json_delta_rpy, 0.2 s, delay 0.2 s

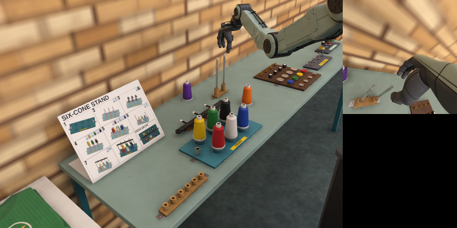R 891 -96 1103, 9 -1 -100, 99 -8 9, 56, tips 20 19 149, 30 94 150, 8 94 150, -13 49 80. Base. Camera -510 750 1667, 81 -29 -52, -37 -93 -7

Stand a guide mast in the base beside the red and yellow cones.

{"arm": {"position": {"x": 1.5, "y": -0.6, "z": -17.0}, "grip": 0.39, "thumb": {"thumb_x": -0.2, "thumb_y": 6.4, "thumb_z": 0.1}, "index": {"index_x": 0.0, "index_y": -7.2, "index_z": 0.0}, "middle": {"middle_x": 0.0, "middle_y": -7.6, "middle_z": 0.1}}}
